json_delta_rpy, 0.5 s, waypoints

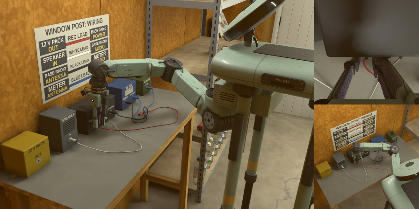R 709 189 905, 7 1 -100, 15 -99 0, 24. Base. Camera -190 1105 1531, 50 -77 -39, -83 -55 3

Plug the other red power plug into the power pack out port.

{"arm": {"position": {"x": -21.8, "y": -37.3, "z": 59.0}, "rotation": {"roll": 2.4, "pitch": -13.1, "yaw": 6.1}}, "base": {"forward": 0.0, "left": -0.2, "turn_left": 0.0}}
